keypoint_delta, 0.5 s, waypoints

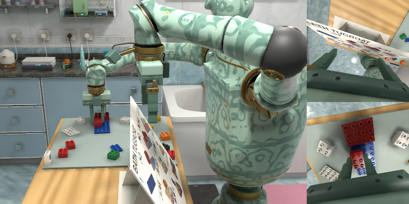R -230 580 1337, -1 100 0, 99 1 15, 31. L -9 304 772, 0 100 0, -15 0 99, 110. Base. Camera 619, 0 35 94, 100 0 0

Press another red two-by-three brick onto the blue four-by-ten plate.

R500510500513501502491501499 L497501501501499499501499499 B500500500
